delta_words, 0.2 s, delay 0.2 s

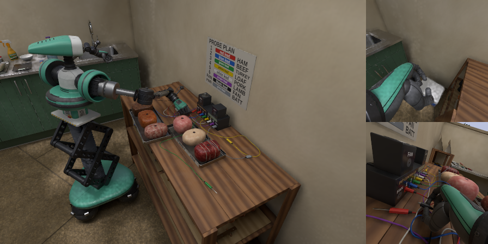R 39 886 1367, 48 87 -8, 42 -31 -85, 1, tips 19 35 106, 19 57 108, 6 46 61, -10 43 55, -22 42 50. L -628 661 1849, 57 81 -15, -21 -3 -98, 11, tips 18 -29 106, 17 -66 108, 6 -44 74, -10 -40 66, -22 -40 59. Base. Camera 905, 0 57 82, 100 0 0

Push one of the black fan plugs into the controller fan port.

R right 26 up 1 away 13 tipnear 1 ccw 2 tipleft 1 close 1t501512494i502489493m500500500r500500500l501500500 L right 0 open 1i500500500m500500500r500500500l500500500
